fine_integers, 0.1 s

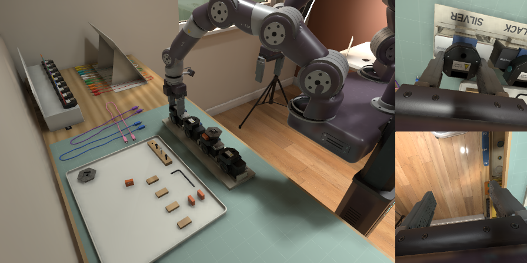R 348 44 220, 0 0 -100, 0 100 0, 94. L 521 371 91, 0 0 -100, -100 0 0, 56. Base. Camera -246 797 657, 65 -45 -62, -57 -82 0
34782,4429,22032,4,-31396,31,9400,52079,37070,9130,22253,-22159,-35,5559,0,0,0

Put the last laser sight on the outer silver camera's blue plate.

34800,4446,22026,3,-31399,32,9400,52044,37120,9099,22250,-22152,-28,6559,-7,-2,1
